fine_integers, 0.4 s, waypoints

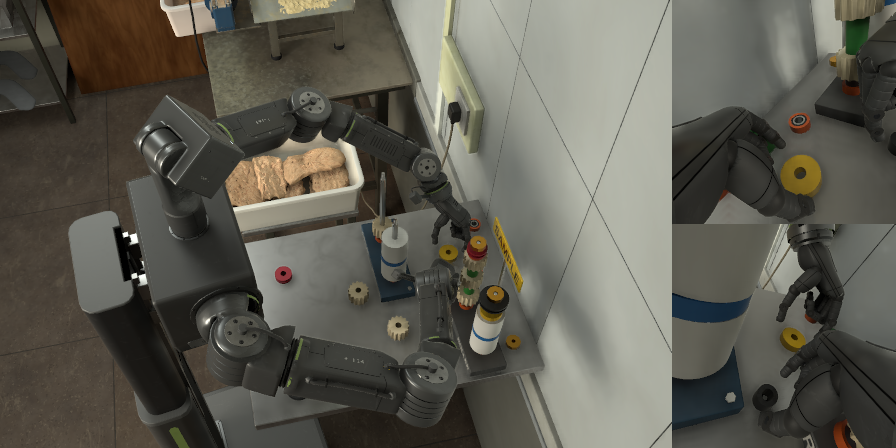R 513 -9 35, -13 16 -98, 76 65 0, 26, tips 12 13 104, 13 66 106, 5 36 63, -8 34 56, -18 33 50. L 601 76 33, -26 -32 -91, -77 64 0, 38, tips 13 -5 105, 13 -73 105, 5 -37 62, -8 -34 56, -18 -33 50. Base. Camera 91 -784 1476, 16 57 -81, 95 -32 -4
51271,-888,3482,-12395,-26784,-1293,2606,1247,1275,10439,1265,6638,10552,516,3646,6253,-850,3393,5565,-1797,3273,5039,60064,7564,3275,11649,-24888,2520,3771,1282,-469,10461,1277,-7318,10525,542,-3682,6233,-825,-3401,5555,-1816,-3281,4985,0,0,0

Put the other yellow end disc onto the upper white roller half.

51278,-904,3478,-12395,-26786,-1282,2642,1247,1268,10446,1263,6658,10553,515,3630,6268,-853,3400,5607,-1773,3275,5057,59598,6885,1333,11654,-24886,2522,3768,1280,-479,10463,1281,-7254,10523,542,-3683,6244,-825,-3397,5508,-1789,-3272,4920,3,-3,0
